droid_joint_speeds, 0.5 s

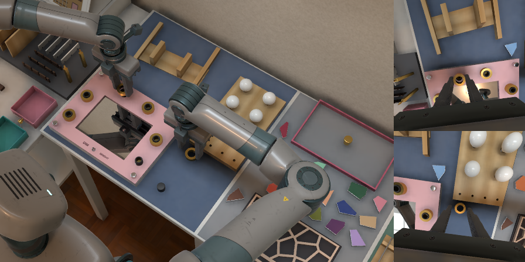R joints 79 23 -84 110 80 -95 90, 531 -41 820, 0 0 -100, -8 -100 0, 48. L joints 103 40 -114 106 95 -73 59, 591 225 842, 0 0 -100, -7 -100 0, 35. Torso joints 621. Base. Camera -43 -431 2226, 40 25 -88, 51 -86 -2

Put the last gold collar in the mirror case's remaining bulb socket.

[0.00, 0.00, 0.00, 0.00, 0.00, 0.00, -0.01, 0.62, 0.00, 0.00, 0.00, 0.00, 0.00, 0.00, 0.00, 0.77, 0.000, 0.000, 0.000, 0.000]
